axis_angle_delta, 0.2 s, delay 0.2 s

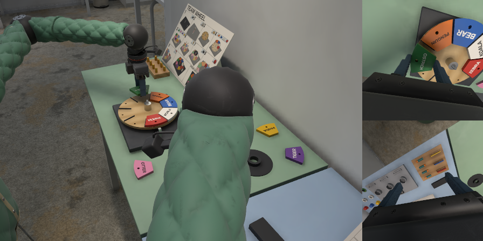R 598 -266 287, 0 0 -100, 11 99 0, 110. L 589 478 86, 0 0 -100, 11 -99 0, 56. Base. Camera 474 -559 706, 21 77 -60, 97 -26 -1

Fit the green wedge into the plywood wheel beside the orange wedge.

right position: 0.0 0.0 0.0
left position: 0.0 0.0 -1.6; rotation: -0.10 0.16 0.98 0.5; gripper: 4.7
base: 0.0 0.0 0.0
